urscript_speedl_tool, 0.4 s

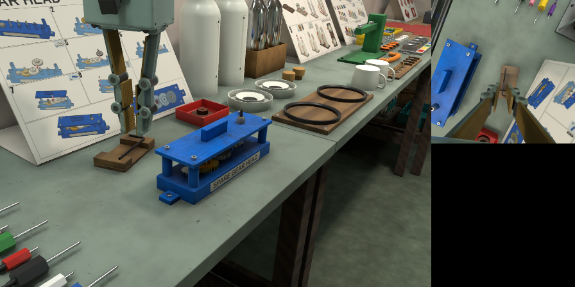R -131 260 644, 0 100 0, -95 0 32, 18. Base. Camera 331, 2 42 91, 100 -4 0

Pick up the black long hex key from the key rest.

speedl(in_tool([-0.001, 0.002, 0.066, 0.00, 0.00, 0.00]), a=5)
rq_move(228)
set_base([0.000, 0.000, 0.000])
